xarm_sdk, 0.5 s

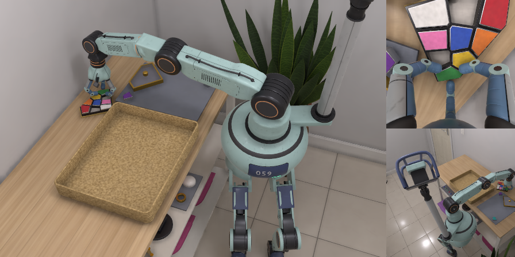R -348 -661 17, 2 -7 -100, -48 -88 5, 37, tips 0 -27 132, 22 13 132, -24 14 132. Base. Camera 1107 -228 1241, -71 -3 -71, 0 100 -4
arm.set_servo_cartesian([-348.0, -660.7, 16.7, 176.9, -2.8, -28.5])
arm.set_gripper_position(223)
arm.move_thumb(0.0, -26.7, 132.2)
arm.move_index(21.9, 13.0, 131.8)
arm.move_middle(-24.1, 13.6, 132.4)
base.move(0.0, 0.0, 0.0)

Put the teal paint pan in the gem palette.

arm.set_servo_cartesian([-349.7, -645.6, 61.1, 173.8, -2.6, -30.4])
arm.set_gripper_position(260)
arm.move_thumb(0.0, -29.5, 132.1)
arm.move_index(26.0, 14.8, 132.7)
arm.move_middle(-26.4, 14.4, 132.4)
base.move(-0.1, -0.1, 0.0)
